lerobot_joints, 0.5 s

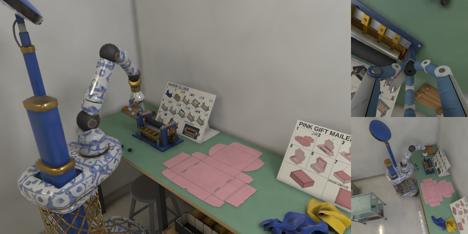R joints 23 25 34 112 -18 49 -57, 476 34 153, 0 0 -100, 22 97 0, 19, tips 0 -17 146, 17 8 146, -14 9 146. Torso joints 518. Base. Camera -823 -1084 915, 76 49 -43, 52 -85 -6
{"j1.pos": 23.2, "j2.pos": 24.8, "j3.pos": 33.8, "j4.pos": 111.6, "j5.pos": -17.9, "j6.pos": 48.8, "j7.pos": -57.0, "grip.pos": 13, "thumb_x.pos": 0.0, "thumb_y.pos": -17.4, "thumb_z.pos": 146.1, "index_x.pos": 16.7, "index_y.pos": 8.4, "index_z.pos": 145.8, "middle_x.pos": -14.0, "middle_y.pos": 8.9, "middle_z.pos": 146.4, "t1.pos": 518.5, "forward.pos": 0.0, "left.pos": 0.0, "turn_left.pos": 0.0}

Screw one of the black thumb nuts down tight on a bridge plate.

{"j1.pos": 10.9, "j2.pos": 22.4, "j3.pos": 18.4, "j4.pos": 111.4, "j5.pos": -9.6, "j6.pos": 47.9, "j7.pos": 1.1, "grip.pos": 3, "thumb_x.pos": 0.0, "thumb_y.pos": -6.9, "thumb_z.pos": 141.3, "index_x.pos": 2.7, "index_y.pos": 3.0, "index_z.pos": 138.9, "middle_x.pos": -2.4, "middle_y.pos": 0.0, "middle_z.pos": 139.5, "t1.pos": 518.5, "forward.pos": 0.1, "left.pos": 0.0, "turn_left.pos": 0.0}
